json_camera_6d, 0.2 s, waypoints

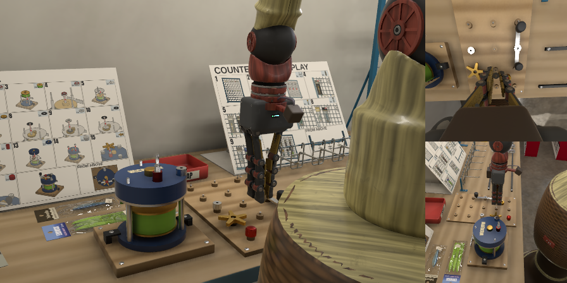R 95 91 826, -3 96 28, 88 -11 46, 15. Camera 385, 2 -96 -28
{"arm": {"position": [0.095, 0.091, 0.826], "rotation": [-0.470, -0.256, 0.845, 0.882, -0.107, 0.459], "gripper": 0.015}}

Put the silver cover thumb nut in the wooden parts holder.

{"arm": {"position": [0.095, 0.104, 0.829], "rotation": [-0.470, -0.256, 0.845, 0.882, -0.106, 0.459], "gripper": 0.009}}
